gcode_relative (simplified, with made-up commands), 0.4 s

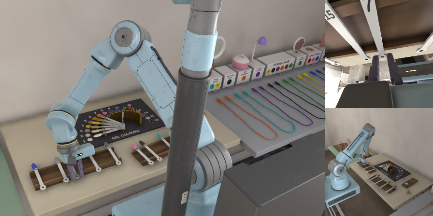R 377 254 832, -37 0 -93, 1 -100 0, 17. Base. Camera -444 513 1679, 68 -48 -56, -53 -84 8

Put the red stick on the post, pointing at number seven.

G91 G1 X0.1 Y-0.5 Z8.3 A0.0 B0.0 C0.0 S0.0
